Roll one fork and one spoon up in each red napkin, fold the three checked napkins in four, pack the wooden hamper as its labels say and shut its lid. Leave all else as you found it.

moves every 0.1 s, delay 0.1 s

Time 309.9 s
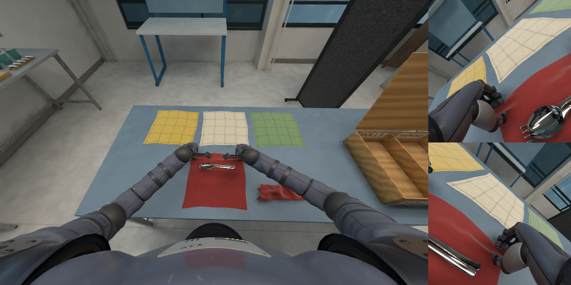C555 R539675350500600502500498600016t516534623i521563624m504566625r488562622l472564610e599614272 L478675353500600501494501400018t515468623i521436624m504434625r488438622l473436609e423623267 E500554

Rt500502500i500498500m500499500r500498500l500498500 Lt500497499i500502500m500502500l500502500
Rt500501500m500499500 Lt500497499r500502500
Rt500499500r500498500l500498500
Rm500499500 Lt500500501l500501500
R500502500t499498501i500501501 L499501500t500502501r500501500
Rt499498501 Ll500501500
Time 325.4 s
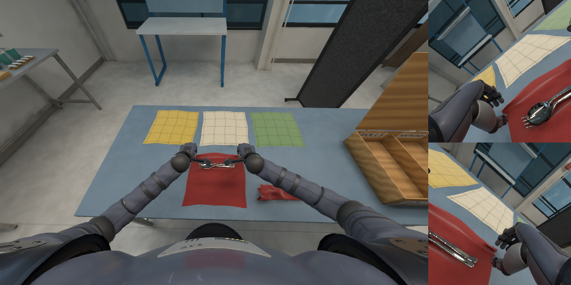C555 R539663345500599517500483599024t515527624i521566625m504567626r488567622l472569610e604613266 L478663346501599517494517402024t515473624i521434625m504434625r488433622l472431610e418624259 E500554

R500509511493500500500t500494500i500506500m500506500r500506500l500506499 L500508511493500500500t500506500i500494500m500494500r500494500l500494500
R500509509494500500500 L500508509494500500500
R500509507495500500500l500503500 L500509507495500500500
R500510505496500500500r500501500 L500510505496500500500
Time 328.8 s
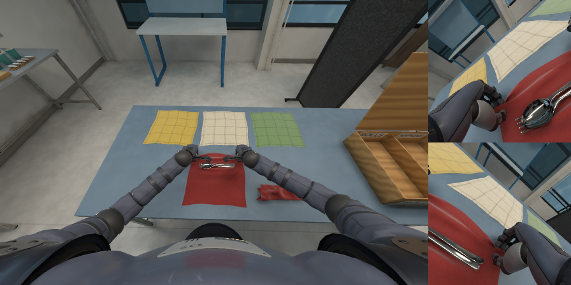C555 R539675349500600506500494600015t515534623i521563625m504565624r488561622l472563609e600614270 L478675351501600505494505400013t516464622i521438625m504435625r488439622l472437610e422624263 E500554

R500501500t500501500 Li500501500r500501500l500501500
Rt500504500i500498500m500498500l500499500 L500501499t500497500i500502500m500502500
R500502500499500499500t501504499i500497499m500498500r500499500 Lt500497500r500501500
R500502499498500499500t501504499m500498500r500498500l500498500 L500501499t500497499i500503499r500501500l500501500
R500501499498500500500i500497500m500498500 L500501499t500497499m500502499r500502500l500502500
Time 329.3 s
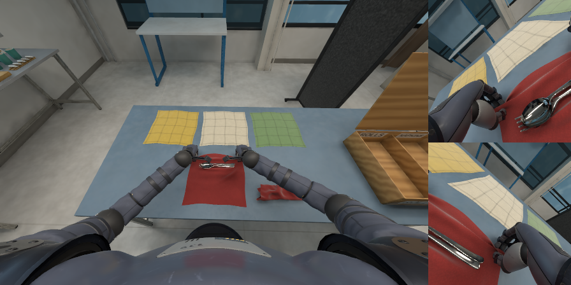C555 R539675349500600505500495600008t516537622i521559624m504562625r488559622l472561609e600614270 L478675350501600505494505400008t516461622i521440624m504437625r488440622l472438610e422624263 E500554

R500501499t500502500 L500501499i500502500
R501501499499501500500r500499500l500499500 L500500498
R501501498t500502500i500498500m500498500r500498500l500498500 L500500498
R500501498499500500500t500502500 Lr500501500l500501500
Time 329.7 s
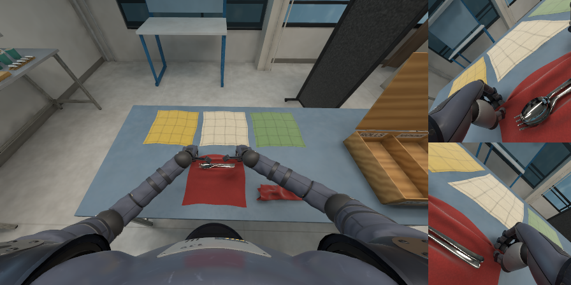C555 R539675348500600503501497600004t516540622i521557624m504561625r488558622l472560609e600614270 L478675349501600505494505400004t516459621i521442624m504439624r488442622l472440610e422625262 E500554

R500501498t500502500i500498499m500498500r500498500l500498500 L500501499t500499500m500501500
R500502498t500502500i500498499m500498500r500498500l500498500 L500501498i500501499
R500501498
R500501497i500498500 L500500498i500501500
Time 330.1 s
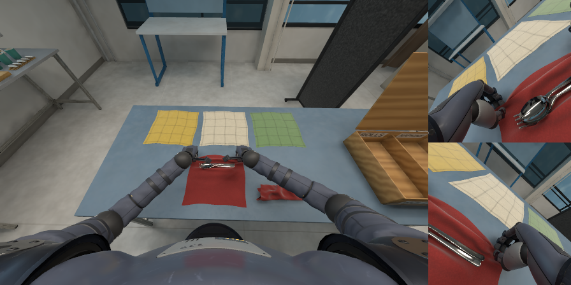C555 R539675348500600502500498600000t516542622i521556624m504558624r488555622l472557609e600614270 L478675349501600505494505400002t516458621i521442624m504440624r488443622l472441610e422625262 E500554

Rt500502500m500499500r500499500l501499500 L500500498
hold
Rt500503499i500497499m500498500r500498500l500498500 Lt500499500i500501500m500501500r500501500l500501500
hold
Rt500503499
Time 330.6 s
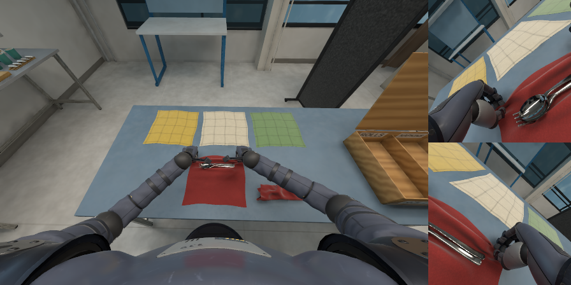C555 R539675347500600502500498600000t516542622i521556624m504556624r488553622l472555609e600614269 L478675348501600505494505400001t516458622i521443624m504440624r488443622l472441610e422625261 E500554

Ri499496499 Li500502500
Lm500501500r500501500
Rm500499500 Lt500498500l500501500
Rt500504499r500499500l500499500
Li500502499m500501500r500501500
R500500500 Lt500497499l501501500
R500498500i500496499m500499500 Lm500501500r500501500
R500495500 Lm500501500
R499493501t500505499i500495499r500499500
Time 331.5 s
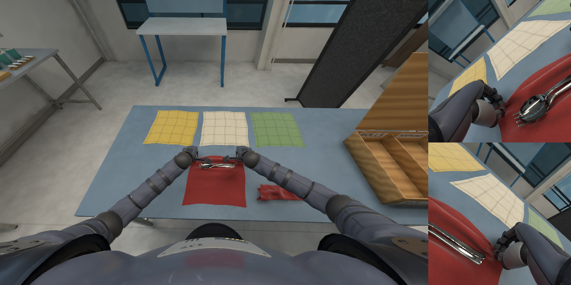C555 R539675347500600502500498600000t516542623i521555625m504555625r488551622l472553609e600614269 L478675348501600505494505400000t516457622i521443624m504441624r488445622l473443610e422625261 E500554

R499493501m500499499l500499500
R499494500m500498499
R499495500t501506498i500494498r500499500l501499500
R499496500
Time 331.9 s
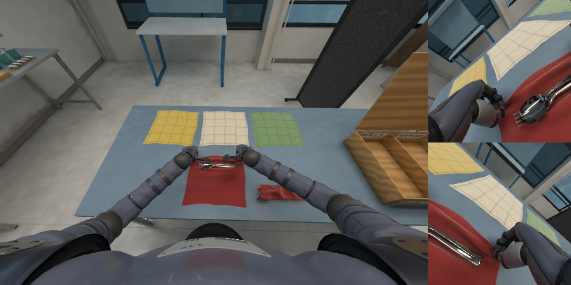C555 R539672347500600502500498600000t515542623i521555625m504554624r488551622l472553609e601614270 L478675348501600505494505400000t516457622i521443624m504442624r488446622l473443610e422625261 E500554

R499497501l500499500
hold
R500500500
hold
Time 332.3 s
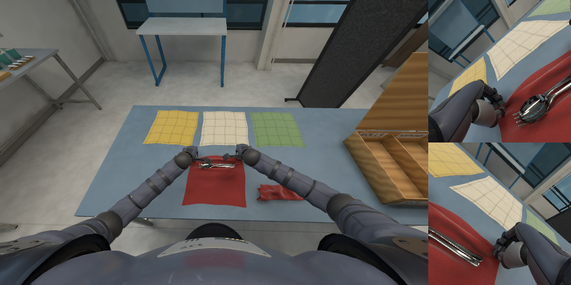C555 R538671347500600502500498600000t515542623i521555625m504554624r488550622l472551609e600613270 L478675348501600505494505400000t516457622i521443624m504442624r488446622l473443610e422625261 E500554

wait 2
R499500501t500504498i499496498r500501500l500501500
Rt500499500i500500499m500503501r500505500l500505500
R498499502t500486501i500511500m500513501r500516500l499516500
R497498502t500491501i500505500m500506501r500509500l501507500
R497498502t500486501i500512501m500511501r500509500l501510500
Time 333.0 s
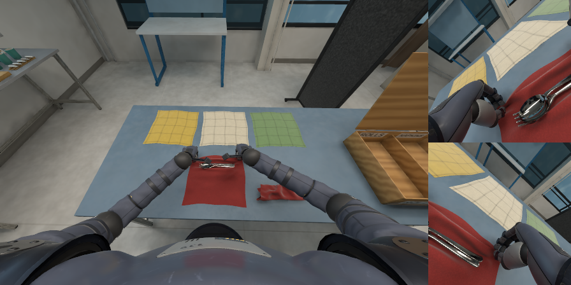C555 R538671348500600502500498600004t515539623i521557625m504558625r488556622l472558610e600614270 L478675348501600505494505400000t516457622i521443624m504442624r488446622l473443610e422625261 E500554

R498499502t500486500i500512500m500511500r500511500l501512500
R499502502t500489500l500512500
R499504501t500499500i500501500m500501500r500503500l500503499
R499506501t500498500i500502500m500502500r500504500l500504499
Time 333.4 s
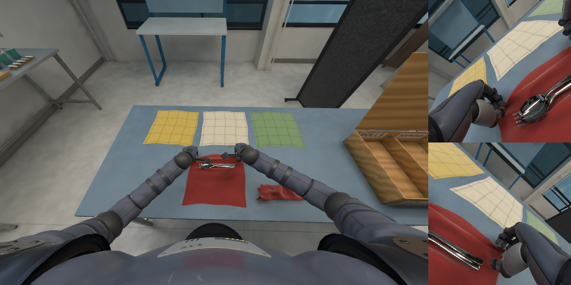C555 R537671348500600502500498600035t515522624i521572625m504572625r488571622l472573610e599614271 L478675348501600505494505400000t516457622i521443624m504442624r488446622l473443610e422625261 E500554

R499507501t500497500i500502500m500503500l500504500
R499507501
R498507501
R498506501
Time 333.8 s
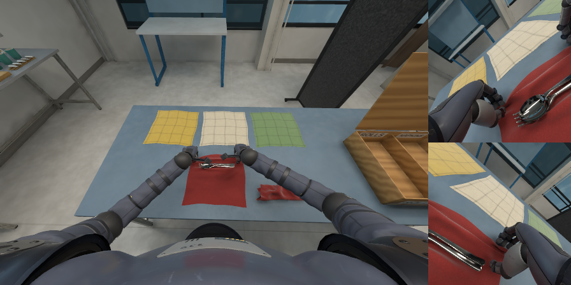C555 R537673349500600502500498600040t515520624i521574625m504574625r488574622l472577609e598615271 L478675348501600505494505400000t516457622i521443624m504442624r488446622l473443610e422625261 E500554

R499505501t500501500r500497500l500496500
R500503500t501506500i500498500m500499500r500495500l500494500
R501503499t501509500i500497500m500498500
R500503498 L500501501
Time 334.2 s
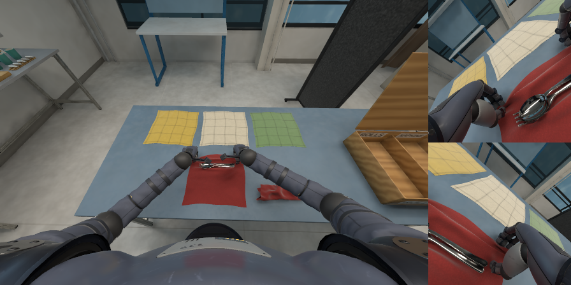C555 R536675349500600502500498600041t514519624i521574625m504575625r488573622l472575609e597615271 L478675348501600505494505400000t516457622i521443624m504442624r488446622l473443610e422625262 E500554

R500503498501500500500t501506499i500497499m500497499r500498500l500498500
R501503498t501505499i500496499r500497500l500497500
R501503498501500499500i500497500m500497500r500497500
R501502498
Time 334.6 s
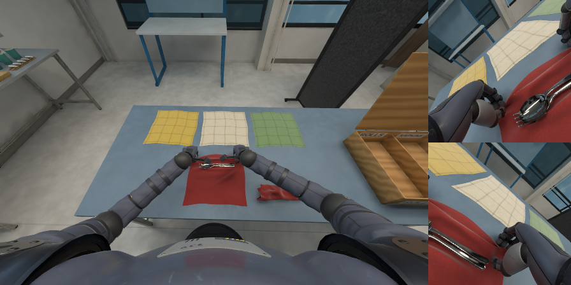C555 R536675349500600503500497600028t515528623i521569624m504571624r488568622l472570609e597615271 L478675348501600505494505400000t516457622i521443624m504442624r488446622l473443610e422625262 E500554

R500502497501500500500i500499500l500499500
R501502497t500502500i500498500m500498500r500498500l500498500e504499499
R501502497501500500500
R501502498i500498500r500498500l500498500
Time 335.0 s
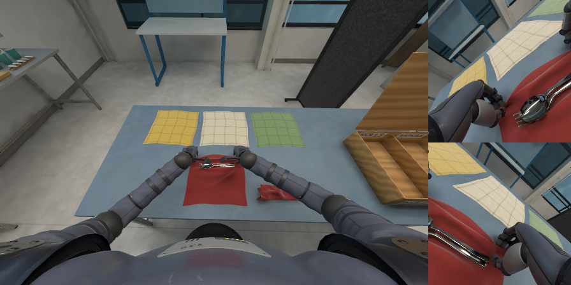C555 R536675348500600504500496600023t515531623i521568625m504570625r488566622l472568609e598615270 L478675348501600505494505400000t516457622i521443624m504442624r488446622l473443610e422625261 E500554

R500502497t500501500i500498500m500498500r500498500l500498500
R500502497501500500500
R501501497l501498500
R501501498t500500501i500499500m500499500r500498500
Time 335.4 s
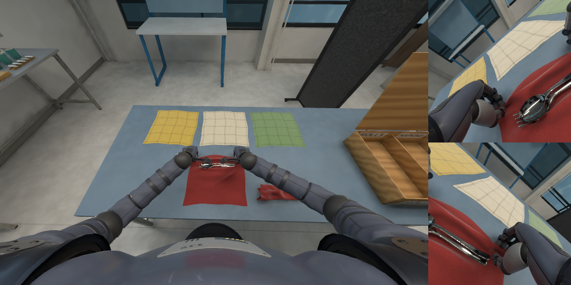C555 R536675347500600505500495600017t516534622i521565625m504567625r488563622l472566609e599615269 L478675348501600505494505400000t516457622i521443624m504442624r488446622l473443610e422625261 E500554

Ri500498500m500499500
Rm500498500l500499500
Rt500501500i500498500r500499500l500498500
Rm500498500r500498500l500498500
Rt500501500i500498500l500498500
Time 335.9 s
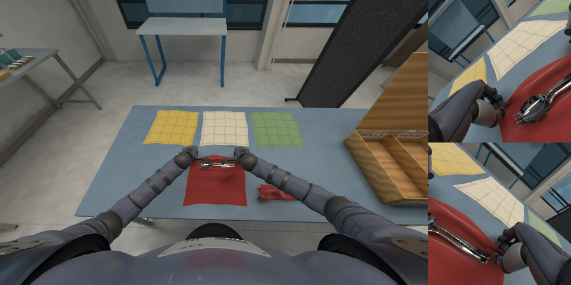C555 R536675346500600506500494600014t516535623i521563625m504565625r488562622l473564609e599615269 L478675348501600505494505400000t516457622i521443624m504442624r488446622l473443610e422625262 E500554

Rm500498500
R499502500t500501500r500499500l500499500
Rt500501500i500499500r500499500l500499500
Rt500501500m500499500r500499500l500499500
Rt500501500i500499500r500499500l500499500
Rt500503500i500498500m500498500r500499500l500499500
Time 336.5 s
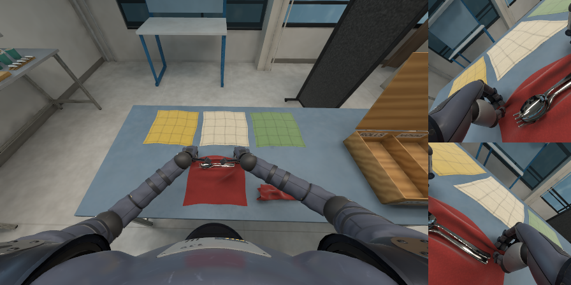C555 R536675346500600506500494600009t516537622i521560625m504562625r488559622l472561609e599615269 L478675348501600505494505400000t516457622i521443624m504442624r488446622l473443610e422625262 E500554

R501501500501500500500t500504499i500497499r500499500l500499500
R501501499502500500500t500504499m500498499r500498500l500499500
R500501499502500500500t500503499i500498499m500498499l500498500
R500501498502500500500
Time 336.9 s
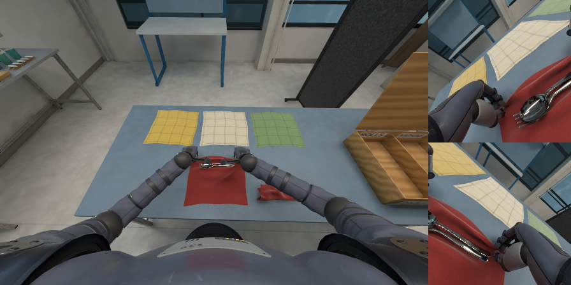C555 R536675346500600507500493600003t516541622i521558624m504560624r488557622l472559609e599615268 L478675348501600505494505400000t516457622i521443624m504442624r488446622l473443610e422625261 E500554

R500500498503500500500
hold
R500500499502500500500
R500501498503500500500
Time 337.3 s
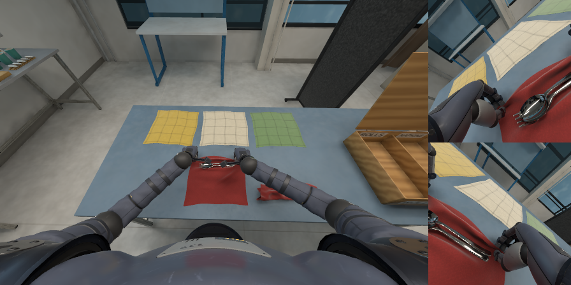C555 R536675345500599510500490599002t516541622i521558624m504560624r488556622l472558609e599616266 L478675348501600505494505400000t516457622i521443624m504442624r488446622l473443610e422625261 E500554

hold
R500501498502500500500
hold
hold
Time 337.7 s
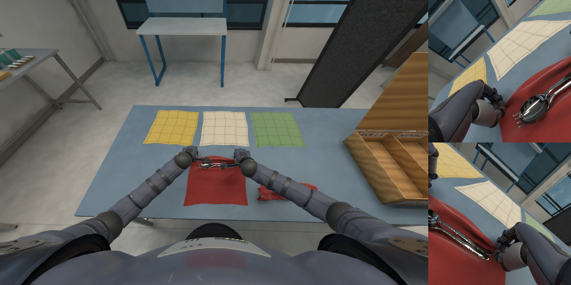C555 R536675345500599514500486599002t516542621i521558624m504560624r488556622l472558609e599617265 L478675348501600505494505400000t516457622i521443624m504442624r488446622l473443610e421625261 E500554

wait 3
R500498500t500502500i500498500 L500499500501500500500t500497499i499504499m500501500
R500496500 L500497500502500500500
R500493500501500500500i500497499m500499500r500499500 L500495499503500500500t500496499
R500492499t500503499m500498500l500499500 L500493499503500500500l500501500
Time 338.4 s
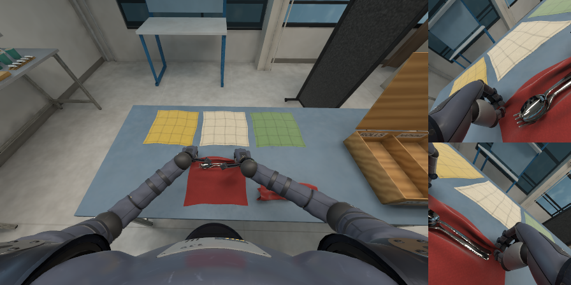C555 R536674344500599514500486599001t516542622i521557624m504559624r488556622l472558609e600617264 L478674348501600507494507400000t516457622i521443625m504442624r488446622l473443610e421625261 E500554

R500491498r500499500 L500492498504500500500m500501500r500501500
R500491498501500500500 L500492498504500500500e496499497
R500491498502500500500 L500493497504500500500i500505499e496499496
R500491497502500500500i499497500r500499500 L501492497504500500500t500495499e497500495
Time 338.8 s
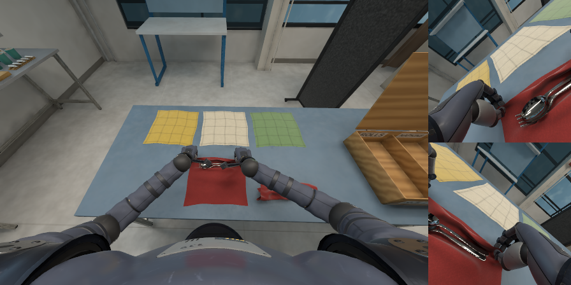C555 R536670344500599515500485599000t516542622i521557624m504558624r488555622l472557609e601616264 L478671348501599512494512401000t516457622i520443625m504443625r488446622l473444610e420625259 E500554

R500490495503500500500 L500491495504500500500m500501499l500501500
R500490494503500500500t500503499 L500490494504500500500t500494498i500505498m500502499r500501500
R500491493504500500500t501504499i500497499m500498500l500499500 L499491491504500500500i500506498l500502500
R500492493504500500500 L500491489504500499500r500501500
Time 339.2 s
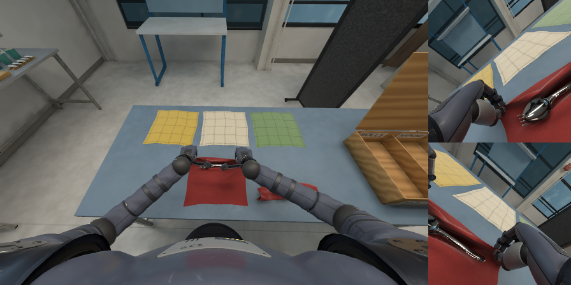C555 R536667342500598519500481598000t515542622i521557625m504558624r488555622l472557609e602616262 L478668346501598517494517402000t516457623i521443625m504443624r488447622l473445610e418625256 E500554

R500494492504500500500i500496499r500499500 L500492489504500499500
R500496492503500500500l500499500 L500494488504500500500
R500497492503500500500t500505499 L500496489504500500500
R500497491503500500500r500499500e504499494 L500497489503500500500
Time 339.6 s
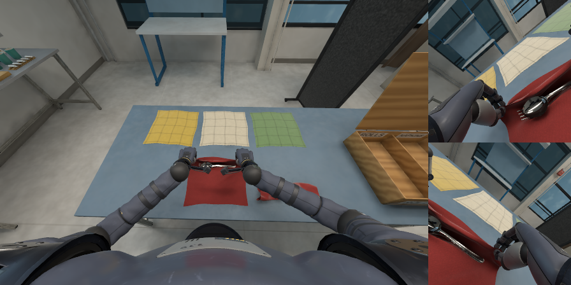C555 R536664339500597525500475597000t516542622i521556625m504557624r488554622l472556609e604616259 L478664341502597524494524403000t516457623i521444625m504444624r488448622l473447610e416625251 E500554

R500498491503500500500i500495498m500498499l500499500e504499494 L500497490503500500500
R500499492503500500500t501505498r500499500e502500494 L500497491503500500500
R499499492503500500500 L500499491503500500500
R500500493 L500499493503500500500
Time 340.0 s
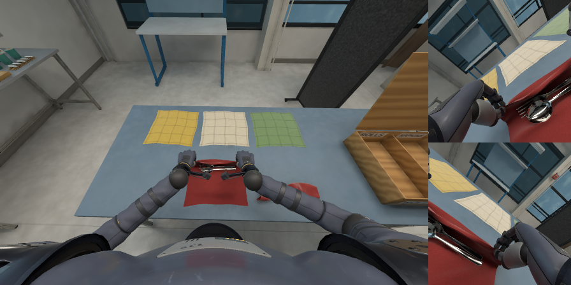C555 R536663336500596529500471596000t516543622i521557625m504556624r488553622l472555609e605616256 L478663337502596529494529404000t516457623i521444625m504444624r488448622l473447610e415626246 E500554

R500500496 L500500496
hold
hold
L500500500
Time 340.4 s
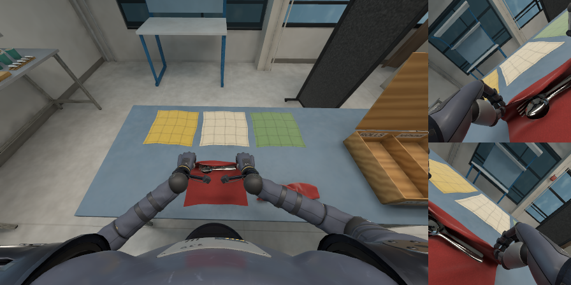C555 R536663334500595531500469595000t516543622i521557625m504555624r488552622l472554609e606616255 L478663336502595531494531405000t516457623i521444625m504444624r488448622l473447610e415626243 E500554

hold
hold
R500500500
hold
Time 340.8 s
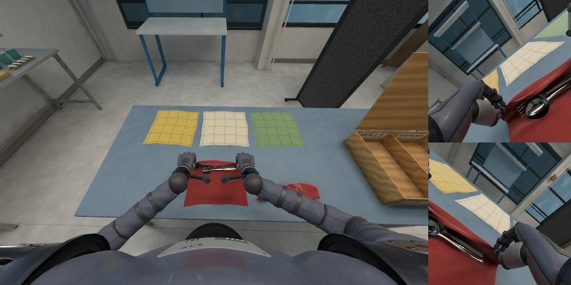C555 R536663334500595531500469595000t516543622i521557625m504555624r488552622l472554609e606616254 L478663336502595531494531405000t516457623i521444625m504444624r488448622l473447610e415626243 E500554

hold
R500500498501500500500 L500500498
R501500495502500500500 L499500495501500500500
R502500492503500500500 L499500492503500500500
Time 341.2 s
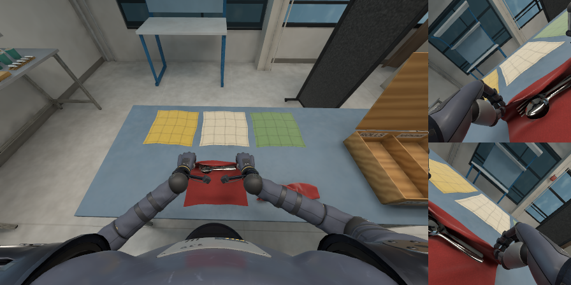C555 R536663334500595531500469595000t516543622i521557625m504555624r488552622l472554609e606616254 L478663335502595531494531405000t516457623i521444625m504444624r488448622l473447610e415626243 E500554

R502500490503500500500 L499500490503500500500
R501500489503500500500 L499500489503500500500
R501501488503500500500 L498500489504500499500e495498488
R501501488504500500500 L499500489504500499500e495498487
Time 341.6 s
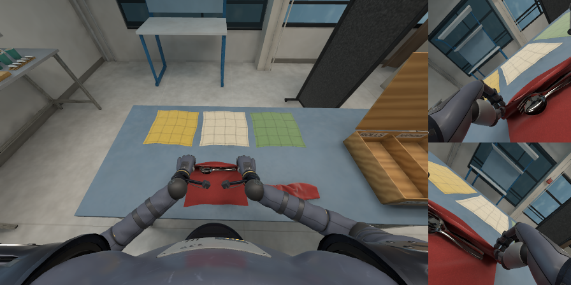C555 R536663330500594535500465594000t516543622i521557625m504555624r488552622l472554609e607616250 L477663332502594535494535406000t516457623i521444625m504444624r488448622l473447610e414625238 E500554

R501501488504500500500 L499501488504500500500e498498486
R500501489504500500500 L500502488504500500500e500499486
R500503489503500500500 L500504488503499500500
R500505489503500500500 L499506489503499500500
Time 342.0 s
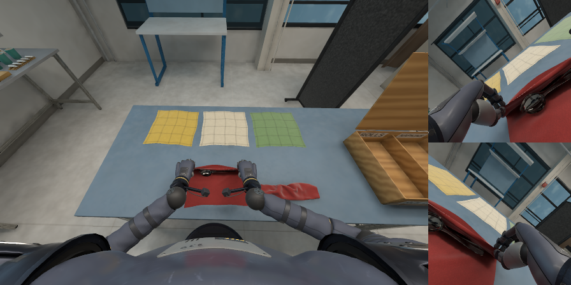C555 R537663325500591540500460591000t516543622i521557625m504555624r488552622l472554609e608616245 L477663327503591541494541409000t516457623i521444625m504444624r488448622l473447610e413625232 E500554

R500507489503500500500 L499506490503500500500
R500508490503500500500 L500507491503500500500
R500508491503500500500 L500508492503500500500
R500507493 L500508493
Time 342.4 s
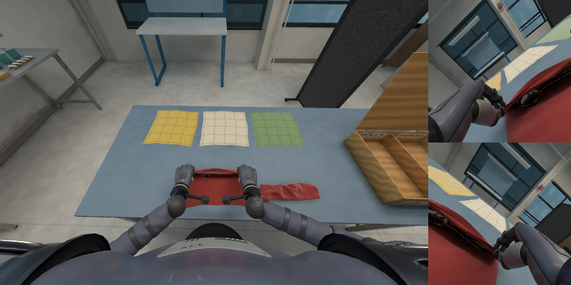C555 R536665321500590544500456590000t516543622i521557625m504555624r488552622l472554609e608617241 L477665322502590544495545411000t516457623i521444625m504444624r488448622l473447610e413624227 E500554

R500507494502500500500 L500507493502500500500
R500504497 L500504496
R500502498 L500502498
hold
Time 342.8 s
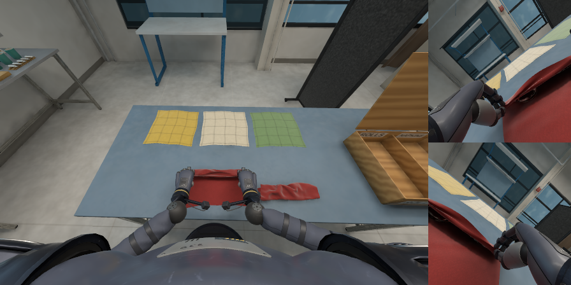C555 R536668319500588547500453588000t516543622i521557625m504555624r488552622l472554609e607617239 L477668320502588547495547412000t516457623i521444625m504444624r488448622l473447610e414624223 E500554

hold
hold
R500501500496500500500e501499506 L500501500496500500500
R500503500493500500500e501498508 L499503500493500500500
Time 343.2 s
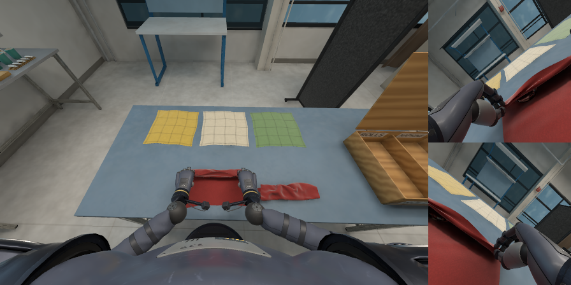C555 R536668318500588547500453588000t516543622i521557625m504555624r488552622l472554609e607617239 L477668320502588547495547412000t516457623i521444625m504444624r488448622l473447610e414624223 E500554

R500505501490500500500 L499505501490500500500
R500506500488500500500 L500506501488500501500
R500506500487500499500 L500506500487500501500
R500505500488500499500 L500506499488500500500
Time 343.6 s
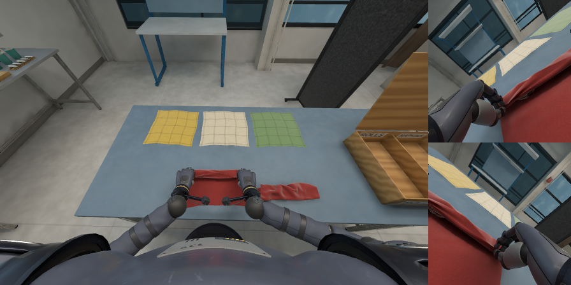C555 R536671318500595532500468595000t516543622i521557625m504555624r488552622l472554609e608617242 L477671319502595532495532405000t516457623i521444625m504444624r488448622l473447610e413624227 E500554

R500505500489500500500 L500505499489500500500
R500504500491500500500m501499500 L500504500491500501500m500501500
R500502499495500500500t500502500i499497499m501501501r500502500l500502500 L500502499t500498499i500503499m500500501r500498500l500497500
R500500498t500494501i500502500m500504501r500506500l500506500 L500500498498500500500t499505501i500498500m500497501r500494500l500495500
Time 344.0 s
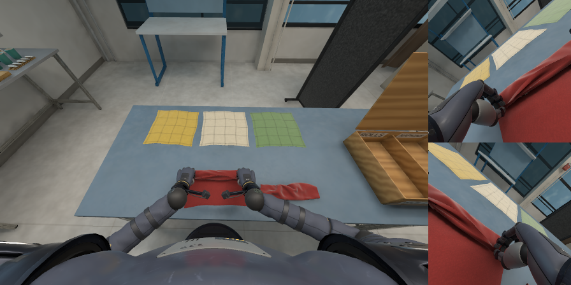C555 R536673317500598519500481598000t516543622i521557625m504555624r488552622l472554609e607617246 L477673319501598519495519402000t516457623i521444625m504444624r488448622l473447610e413625233 E500554

R500499497t499484502i500510501m500512501r500514500l500512500 L500499497t499516502i500489500m500489501r500486500l500486500
R500499497t499483502i500511501 L500499498t499517501i500488500m500489500l500491500
Rt500489501i500508500r500509500l500508500 Lt500511501r500491500l501493500
Rt500496500l501505500 Li500497500l500495500
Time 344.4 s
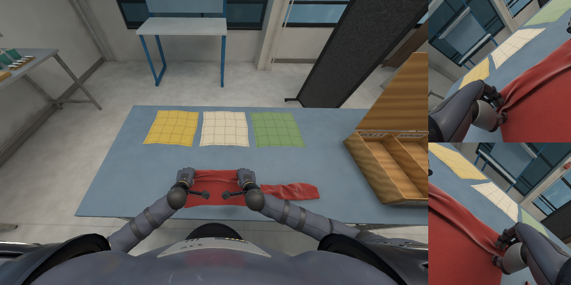C555 R536673316500598518500482598023t515528625i521566626m504566625r488566622l472566609e607617246 L477673318501598517495517402023t515472624i521434625m504434625r488434622l473435610e413625233 E500554

L500500500
hold
hold
hold
R501498498499500500500t500499500i500501500m500501500r500501500l500501500 L499498497499500500500t500501499m500499500r500499500l500499500
